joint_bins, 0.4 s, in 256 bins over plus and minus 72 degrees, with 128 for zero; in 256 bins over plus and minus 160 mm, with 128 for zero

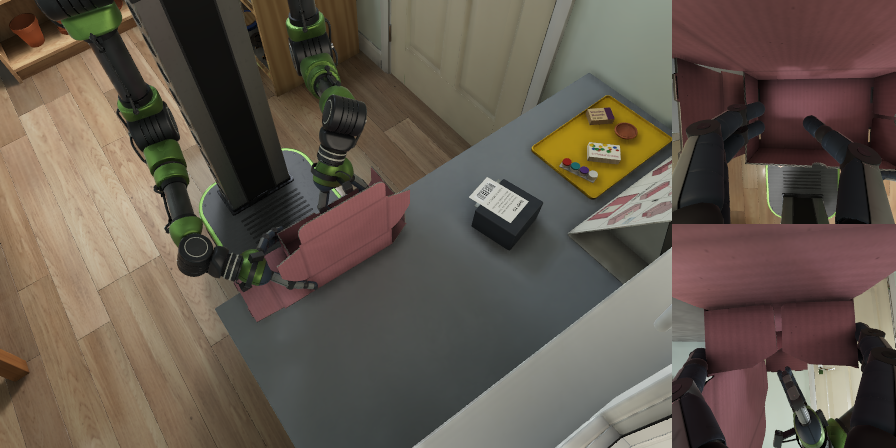R joints 12 -3 88 68 -57 166, 504 -106 767, 3 87 -50, -100 2 -2, 126, tips 0 -89 136, 12 78 144, -12 82 140. L joints -18 2 112 29 -88 98, 514 49 840, 37 7 -93, -12 -99 -12, 42, tips 0 30 145, 12 -29 147, -12 -29 147. Torso joints 583. Base. Camera 1076 -256 1845, -47 22 -86, 55 83 -9

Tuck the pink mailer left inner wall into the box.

128 128 128 128 128 128 255 128 127 128 128 127 128 128 128 128 157 126 136 140 115 95 86 128 128 128 128 128 128 128 128 128 128 128 128 128
